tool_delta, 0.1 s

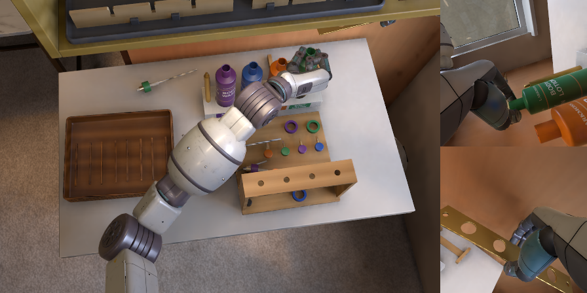R 416 927 706, -1 100 4, -27 -5 96, 40, tips 21 28 153, 30 88 155, 6 88 154. L 229 953 593, 15 30 94, -99 4 15, 6, tips 21 -39 153, 24 -76 155, 9 -56 79. Base. Camera 1195, 0 94 34, 100 0 0

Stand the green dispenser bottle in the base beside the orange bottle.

R500500498500500500485t504537488i499475493m501487496 L504498502500500500494t505464485i507534484m500500500 B500500500
